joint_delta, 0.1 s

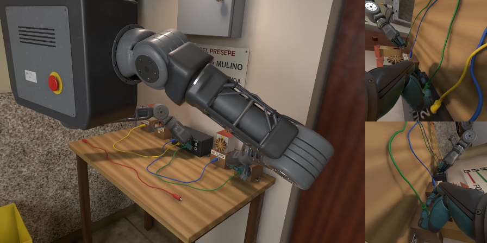R joints 19 62 -52 102 64 -17 -64, 522 -277 795, 63 -12 -76, 19 98 0, 8, tips 21 30 107, 19 61 106, 7 45 63, -10 43 56. L joints 25 17 -42 85 42 -49 -83, 580 23 795, 66 2 -75, 16 97 17, 8, tips 20 -30 108, 18 -63 109, 7 -45 63, -10 -44 55. Torso joints 381. Base. Camera -394 -597 1308, 79 53 -32, 57 -82 6

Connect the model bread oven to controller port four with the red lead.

R499501501502498499502499t499501499i499501501m500498508r500499505 L500500500501499499501499t500499499i500500500m500501504r500501502 B500500500
